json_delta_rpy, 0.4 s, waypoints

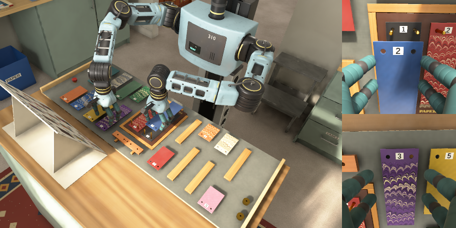R 580 -138 60, 0 0 -100, 0 -100 0, 63, tips 19 -40 131, 19 40 131, -19 40 131, -19 -40 131. L 476 45 77, -1 0 -100, 1 -100 0, 53, tips 19 33 131, 19 -36 131, -19 -36 131, -19 33 131. Base. Camera 1044 506 862, -57 -40 -71, -63 78 6

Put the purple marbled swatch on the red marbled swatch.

{"right": {"position": {"x": 0.3, "y": 0.0, "z": -0.3}, "thumb": {"thumb_x": 0.0, "thumb_y": -0.1, "thumb_z": 0.1}, "index": {"index_x": 0.0, "index_y": 0.1, "index_z": 0.3}, "middle": {"middle_x": 0.0, "middle_y": 0.1, "middle_z": 0.3}, "ring": {"ring_x": 0.0, "ring_y": -0.1, "ring_z": 0.3}}, "left": {"position": {"x": 4.0, "y": -8.2, "z": -5.6}, "rotation": {"roll": -0.2, "pitch": -0.4, "yaw": 0.0}, "grip": 0.34, "thumb": {"thumb_x": 0.0, "thumb_y": -8.7, "thumb_z": -1.5}, "index": {"index_x": 0.0, "index_y": 14.2, "index_z": -1.8}, "middle": {"middle_x": 0.0, "middle_y": 13.1, "middle_z": -1.6}, "ring": {"ring_x": 0.0, "ring_y": -12.7, "ring_z": -2.5}}, "base": {"forward": -0.1, "left": 0.0, "turn_left": 0.0}}
